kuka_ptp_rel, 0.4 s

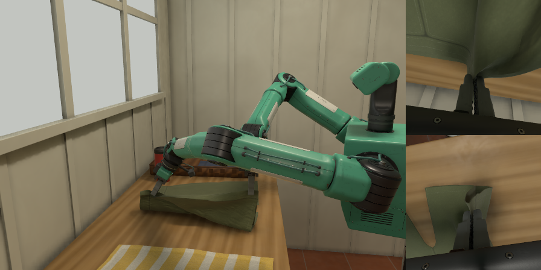R joints 124 3 -111 104 -60 66 -108, 445 88 141, 1 0 -100, -28 96 0, 2. L joints 105 16 -119 66 85 -61 71, 827 136 94, 48 14 -87, -28 96 0, 4. Torso joints 514. Base. Camera 124 1153 585, 42 -88 -21, -90 -43 -1

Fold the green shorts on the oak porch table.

R: PTP_REL {A1 2.82, A2 6.75, A3 1.06, A4 1.80, A5 2.17, A6 3.98, A7 -4.33}
R: GRIP(0.0)
L: PTP_REL {A1 0.58, A2 -3.32, A3 1.41, A4 -4.08, A5 1.97, A6 -2.18, A7 -1.77}
L: GRIP(0.0)
